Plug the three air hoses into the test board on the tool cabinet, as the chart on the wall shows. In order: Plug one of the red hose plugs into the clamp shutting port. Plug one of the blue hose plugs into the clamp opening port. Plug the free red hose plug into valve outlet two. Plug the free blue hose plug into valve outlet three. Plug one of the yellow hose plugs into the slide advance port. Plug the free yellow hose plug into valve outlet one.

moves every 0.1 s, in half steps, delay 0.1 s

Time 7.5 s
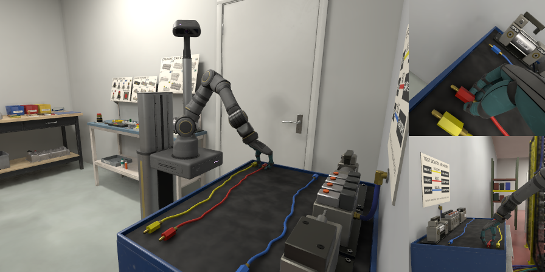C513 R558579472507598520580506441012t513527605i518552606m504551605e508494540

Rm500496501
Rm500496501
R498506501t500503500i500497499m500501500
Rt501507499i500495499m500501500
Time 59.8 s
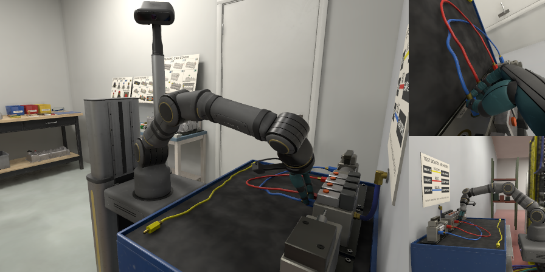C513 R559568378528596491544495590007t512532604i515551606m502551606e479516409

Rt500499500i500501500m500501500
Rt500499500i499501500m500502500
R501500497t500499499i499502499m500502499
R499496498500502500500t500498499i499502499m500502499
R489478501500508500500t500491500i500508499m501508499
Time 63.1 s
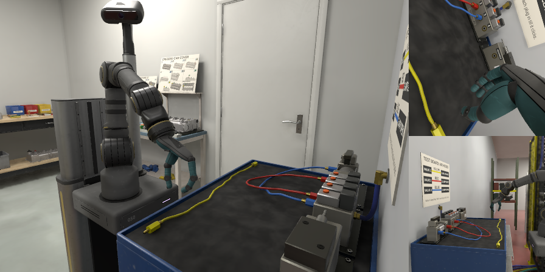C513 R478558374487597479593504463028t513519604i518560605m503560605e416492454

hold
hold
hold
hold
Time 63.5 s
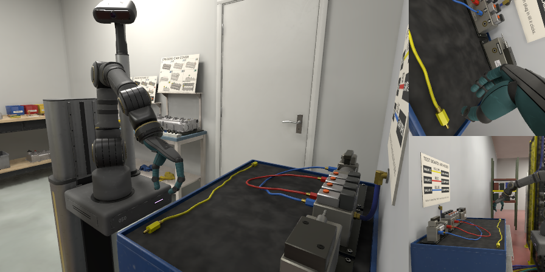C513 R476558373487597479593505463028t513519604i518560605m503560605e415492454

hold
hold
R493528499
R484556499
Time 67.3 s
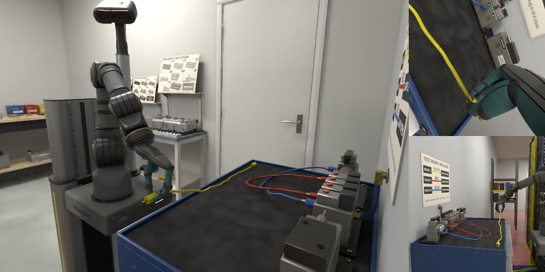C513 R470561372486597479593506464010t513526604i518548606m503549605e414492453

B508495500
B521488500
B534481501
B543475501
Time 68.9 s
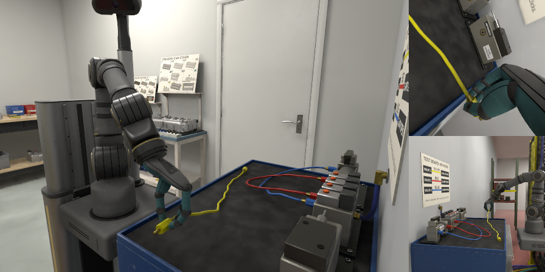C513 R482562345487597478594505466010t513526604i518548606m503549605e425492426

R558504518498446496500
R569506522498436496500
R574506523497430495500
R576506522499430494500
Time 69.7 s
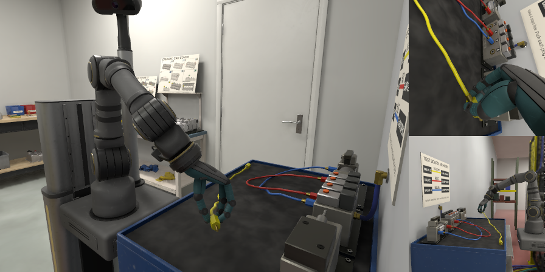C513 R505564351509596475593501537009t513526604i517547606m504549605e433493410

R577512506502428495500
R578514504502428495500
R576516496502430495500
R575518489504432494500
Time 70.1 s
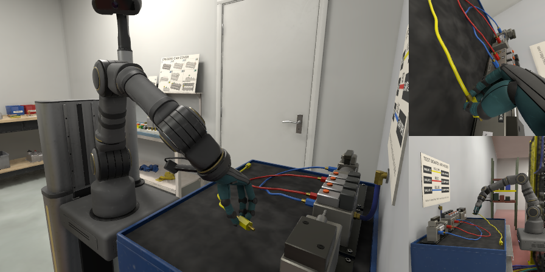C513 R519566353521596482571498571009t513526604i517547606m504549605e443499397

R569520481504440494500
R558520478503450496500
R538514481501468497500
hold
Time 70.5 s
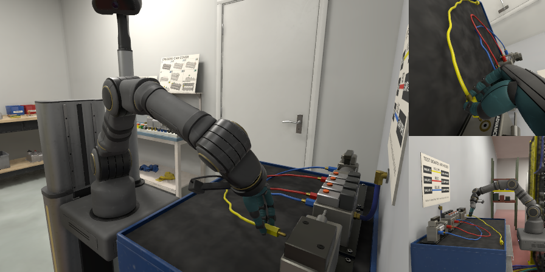C513 R529569350527596491546496589009t513526604i517547606m504549605e453510385

hold
Rt500509497i500493497m500498499
hold
hold
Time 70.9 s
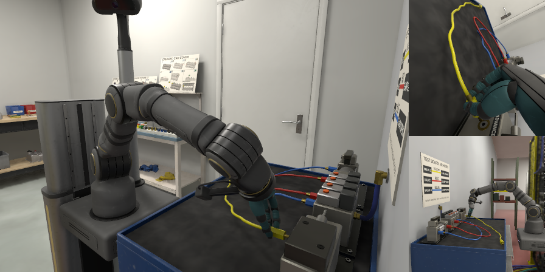C513 R530569350527596491544495590010t513526604i517548605m504549605e454511384

R504496496504498503500i500493498
R510496493508496507500
R513498491
R513500491
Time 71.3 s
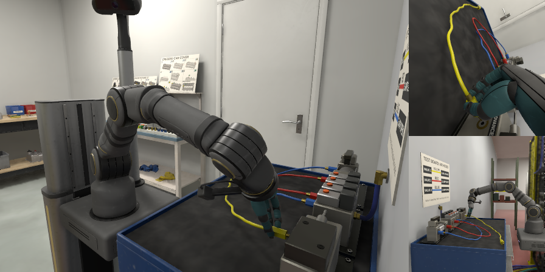C513 R531569349525597495543494590010t513526604i518548606m504549605e456514382

R511500490
R510498488
R509498487
R508498489
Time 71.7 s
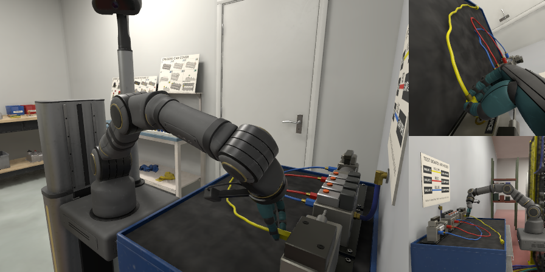C513 R533569347524597495543494590010t513526604i518548606m504550605e458517380

R505500493500500500500
R504500494t501511497i499492497m500496499
Rt501512496i499491496
Rt501513496i499490496m500495498
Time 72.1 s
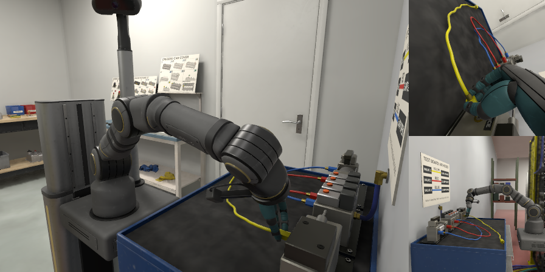C513 R533569347524597496542494590009t514527604i519548606m504550605e459518379

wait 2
R505500493t501520493i498485494m500493497
R509502491t502526489i497481491m500490496
R512502487t502527488i497480490m500490495
R513502485i496479490
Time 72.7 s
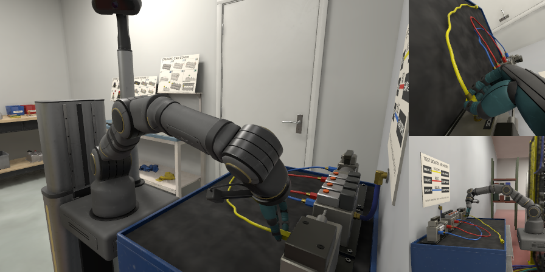C513 R533569346524597496542494590008t514528604i520548606m504550605e460519379

R513502485t502527487
R512500483
R514502479
R516502479
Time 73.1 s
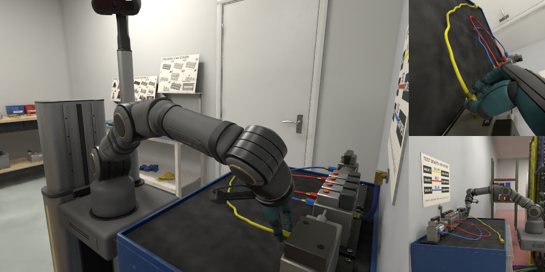C513 R534569346524597496542493591007t515530603i520549606m503551605e461522378

R514502479
hold
hold
hold
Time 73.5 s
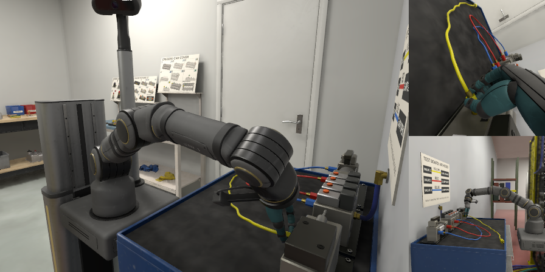C513 R535569345524597496542493591007t516531603i521550607m503552605e462524377

R503500492
R498500496
R497500499
R496500502
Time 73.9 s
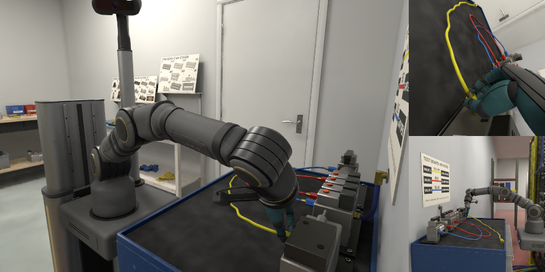C513 R535569345524597496542493590007t515531603i520550607m503551605e461522377

hold
hold
hold
hold
Rt501522491i497479491m501489496
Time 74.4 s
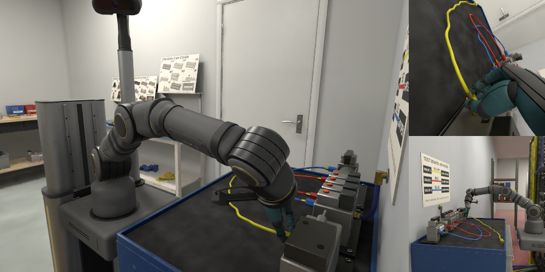C513 R535569345524597495543494590007t515530603i519549607m503551605e461521378

R501498497t499509496i498491495m501497498
Rt498494501i499506499m501506500
Rt499489501i500510499m500509500
Rt498488501i499510499m500508500
R497496499t499492501i499508499
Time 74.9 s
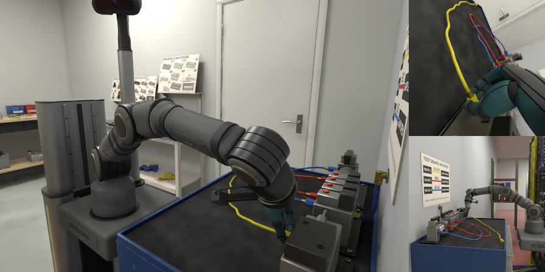C513 R535569345524597495543494590021t513523604i518557605m503558605e461521378

R484478504501504502500t500497500i500503500m500501500
R466458508500512504500i500500501
R433442513501532511500
R401442516504552518500i500498500
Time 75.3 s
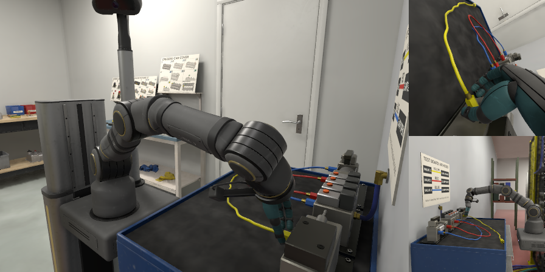C513 R532565345523597495546494589030t513519604i518561606m503560605e457515381

R372450517507570523500
R356462516510578524500
R349474515512582523500
R345484512516582523500
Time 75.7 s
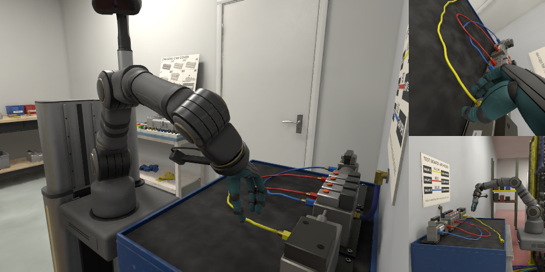C513 R512557348509599492576499565029t513519604i518560605m503560605e442498396

R343492512520582521500
R343498509522582518500
R343502507523584515500
R344504506525582514500
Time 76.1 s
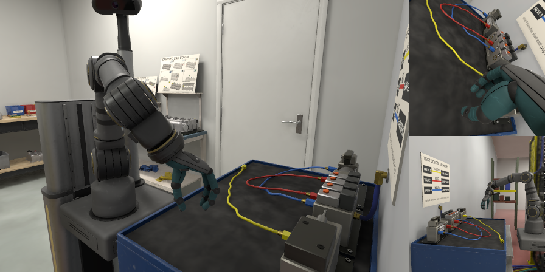C513 R486556350496600501597503524029t513519604i518560605m503560605e430493412

R349508506524578513500
R360510505525572510500
R379510504521562507500
R403508504518550504500
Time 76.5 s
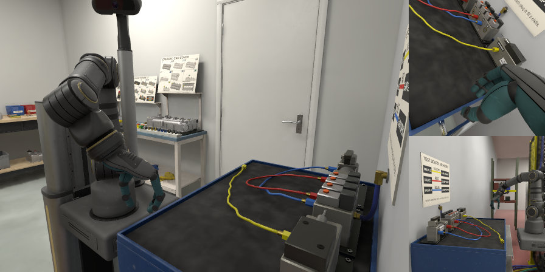C513 R462557352495598517598508482029t513518604i518560605m503560605e424492422

R440506501511532504500
R471504501
hold
R497500499
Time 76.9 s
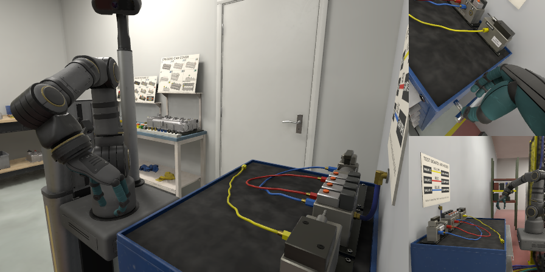C513 R452558353497597523593511465029t513519604i518560605m503560605e423492424

hold
hold
B500502500
B500507500
B500514500
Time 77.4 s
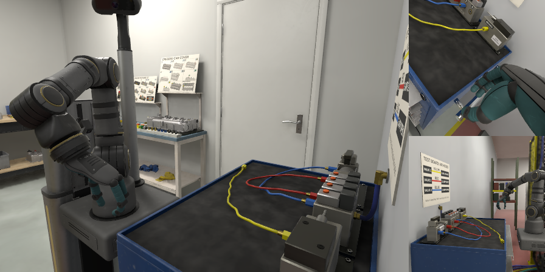C513 R451558353497597524593512465029t513518604i518560605m503560605e424492425

B500523500
B500531500
B500539500
B500545500
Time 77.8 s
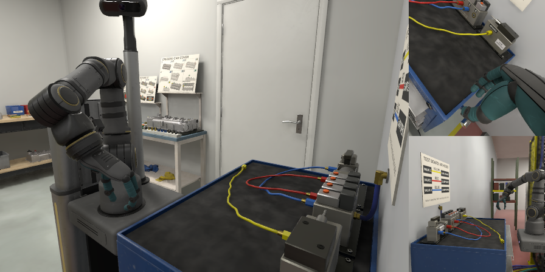C513 R458558361497597524593512465029t513518604i518560605m503560605e431492434

B500552500
B500558500
B500563500
B500567500
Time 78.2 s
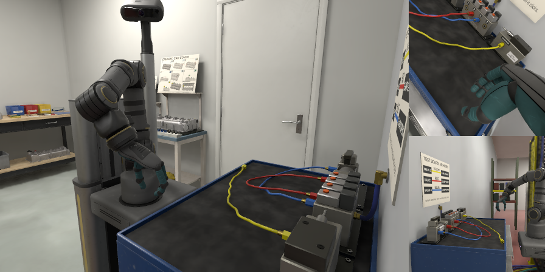C513 R471558378497597524593512465029t513518604i518560605m503560605e445492453

B501571500
B501574500
B500575500
B500576500
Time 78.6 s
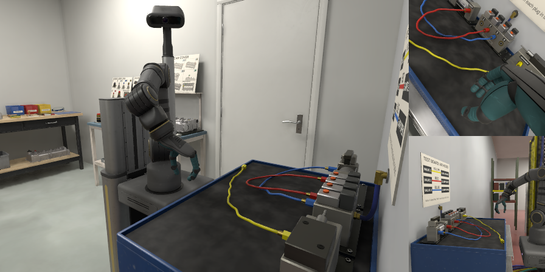C513 R489558402497597524593512465029t513518604i518560605m503560605e463492476

B500576500
B500575500
B500573500
B500571500
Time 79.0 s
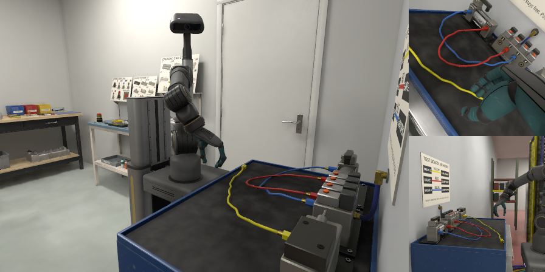C513 R508558426497597523593512465029t513518604i518560605m503560605e482492500

R501500497 B500568500
B500563500
B500557500
B500551500
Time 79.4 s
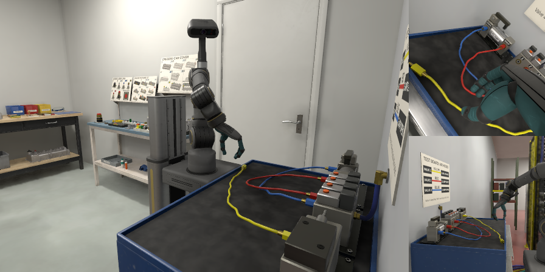C513 R524558448497597523593512465029t513518604i518560605m503560605e497492521

B500545500
B500539500
B500531500
B500523500
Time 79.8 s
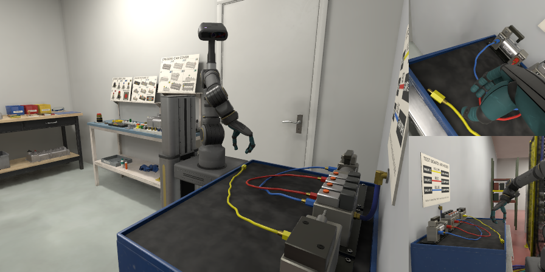C513 R535558462497597523593512465029t513519604i518560605m503560605e507492534

B500515500
hold
hold
hold
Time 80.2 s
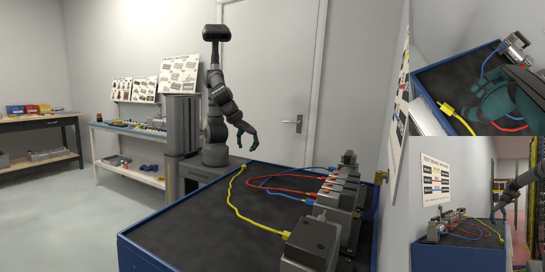C513 R538558466497597523593512465029t513518604i518560605m503560605e510492537

hold
hold
hold
hold
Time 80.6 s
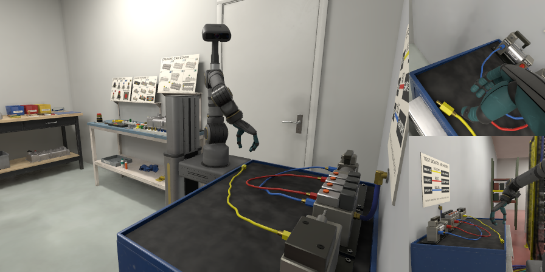C513 R538558466497597523593512465029t513518604i518560605m503560605e510492537

R502526499
R504554503500502500500
R505582506
R504592509500504500500
R502586513
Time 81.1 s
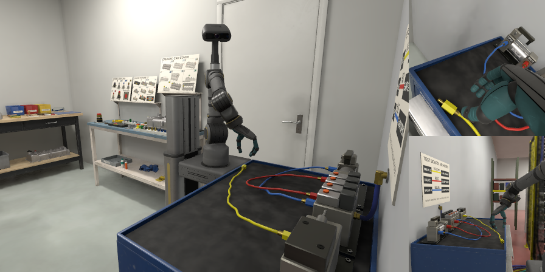C513 R538567467497597524593512464029t513518604i518560605m503560605e510492535

R501570511
R505546506
R511526499
R515512495
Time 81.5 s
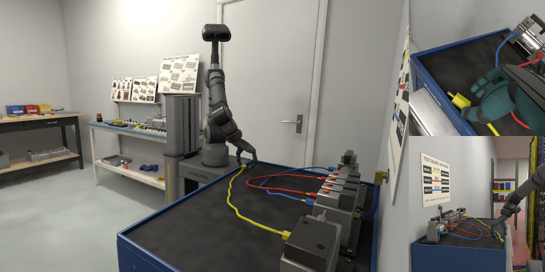C513 R539578468497597524592512463029t513518604i518560605m503560605e511492532

R518508491
R520504490
R518502491
R508500494
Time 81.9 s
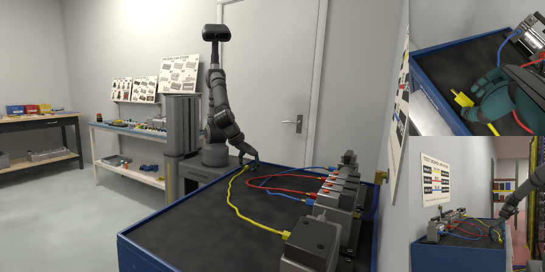C513 R541579467497597524592512463029t513518604i518560605m503559605e512492530

R496500497
R493500499
hold
hold
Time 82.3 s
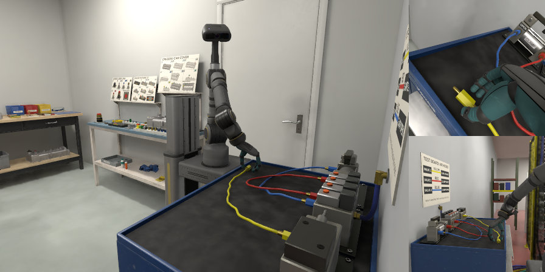C513 R541579467497597524592512463029t513518604i518560605m503560605e512492530

hold
R497502499500510500500t500502500i500497500m500498500
R495502498500518500500t500504500i500495500m500495500
R492502497500526500500t500504500i500495500
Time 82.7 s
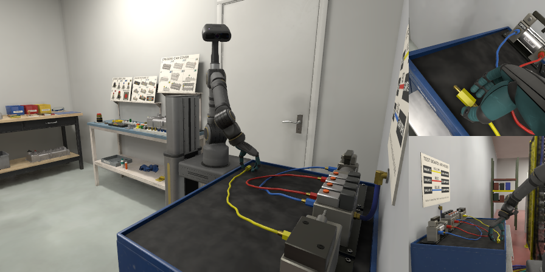C513 R541579467498597524591511459025t513520604i518557605m503558605e511492531

R492502497501526502500t500504500i500495500m500495500
R495504498501520502500t500504500i500495500m500495500
Rt500504500i500495500m500496500
R499504498t500504500i500494500m500496500
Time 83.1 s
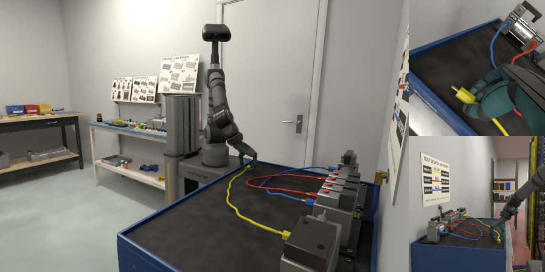C513 R540579467501597524585512449014t513524604i518552606m504551605e511492534

Rt500499500i500499500m500496501
Rm500496500
Rm500496500
Rt500506499i500495499m500501500
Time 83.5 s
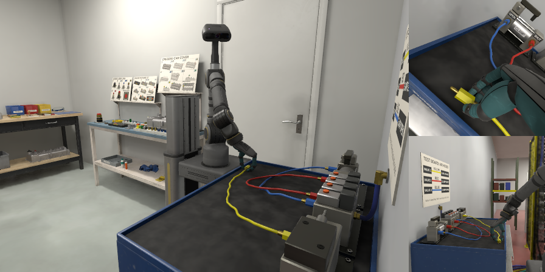C513 R540580467501597524585512448013t513523605i518551606m504547605e511492534

Rt501511498i500492498m500501500
hold
R503488496500504500500t501513496i499491496m500499499
R503468492499512498500t501514496i499490496m500498499
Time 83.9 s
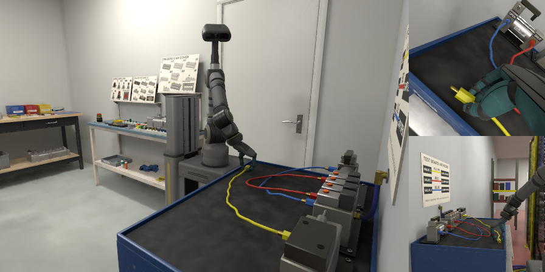C513 R540579467501597524585512448010t513525604i518549606m504548605e511492534

R507442479499526498500t501511497i499491497
R512424461496544497500t501509498i499492498m500498500
R517422440496560497500m500498499
R523430421496568496500
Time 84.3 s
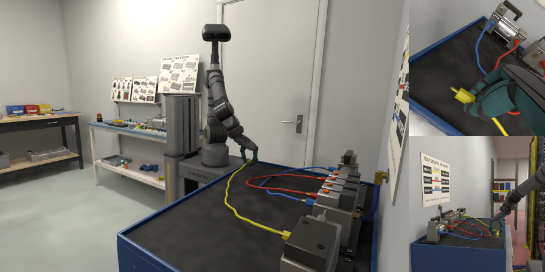C513 R541569462506597522572511432010t512526604i517549606m504548605e510492539

R528444408496570496500i500492497
R530458400494570496500
R535470395492572497500t502511496i500491496
R537478394492572497500t502513496i499490496m500497499
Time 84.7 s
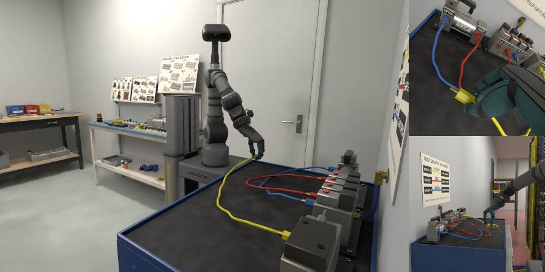C513 R546561446515598515541508409010t512526604i518549606m503548605e512492535

R539486394493572499500
R541492394491570500500t502513496
R543500394491570500500
R546506394491570500500
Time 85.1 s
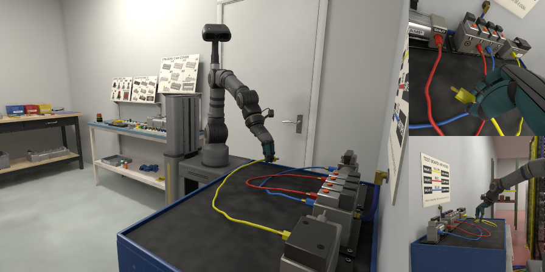C513 R552559429519598505502505400010t512526604i517549606m503548605e516493524

R546512394491572500500
R547518396490572503500
R547526398491572504500
R550534403491570504500
